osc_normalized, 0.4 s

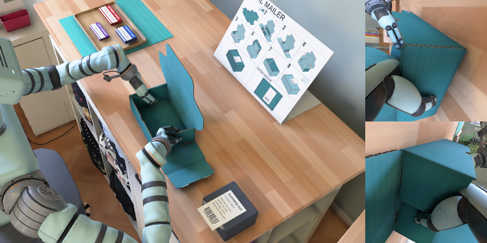R 548 -98 41, 86 -3 -51, 2 100 -2, 0, tips 15 35 104, 17 45 105, 2 42 105. L 557 113 30, 55 -1 -84, 4 100 1, 8, tips 13 -33 101, 18 -54 103, 3 -55 103. Base. Camera 145 -790 1108, 32 54 -78, 86 -51 0

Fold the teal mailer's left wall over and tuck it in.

[-0.001, -0.002, 0.001, 0.000, 0.000, 0.000, 1.00, 0.000, 0.000, 0.000, 0.000, 0.000, 0.000, 0.000, 0.000, 0.000, 0.000, 0.012, 0.008, -0.164, 0.004, -0.007, 1.00, 0.003, -0.035, -0.016, 0.000, 0.023, -0.004, 0.004, 0.032, -0.001, 0.000, 0.000, 0.000]
